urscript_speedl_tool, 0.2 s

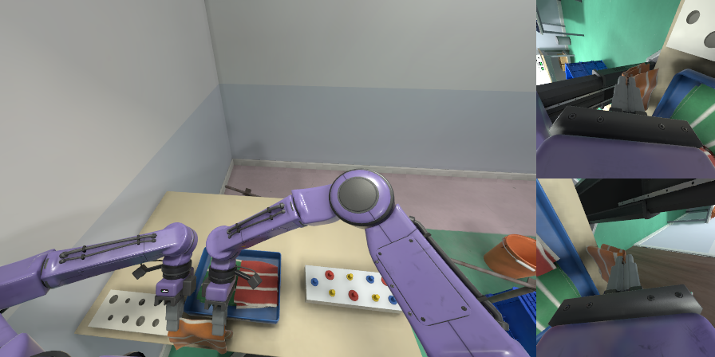R -123 583 64, -6 70 -71, -7 -72 -69, 4. L -239 582 72, -3 69 -72, 5 72 69, 4. Base. Head 3 44. Camera 1536, 0 69 72, 100 0 0

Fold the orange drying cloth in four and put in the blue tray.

speedl(in_tool([0.001, -0.039, -0.031, 0.05, 0.00, -0.01]), a=5) # right
rq_move(245) # right
speedl(in_tool([0.000, 0.049, -0.034, -0.05, 0.00, 0.00]), a=5) # left
rq_move(255) # left
set_base([0.000, 0.000, 0.00])
set_head([0.00, 0.00])
